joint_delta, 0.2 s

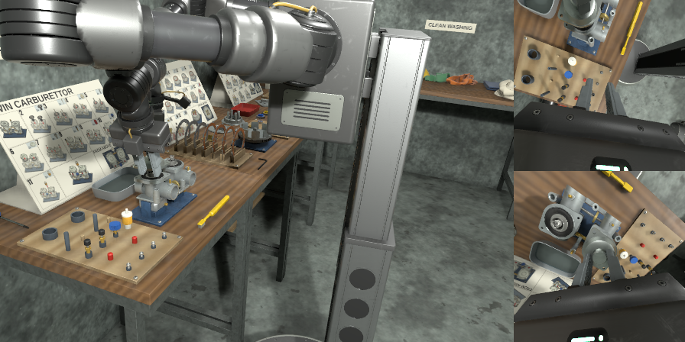R joints 100 -11 -109 91 -69 9 155, 443 64 1025, 0 0 -100, -60 80 0, 27. L joints 100 49 -110 136 -57 -3 85, 379 204 1048, 0 -34 -94, -100 0 0, 24. Torso joints 850. Base. Camera -20 986 1428, 18 -90 -40, -97 -23 6

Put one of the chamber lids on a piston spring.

R484499490493506486493473 L500501500499500500499500
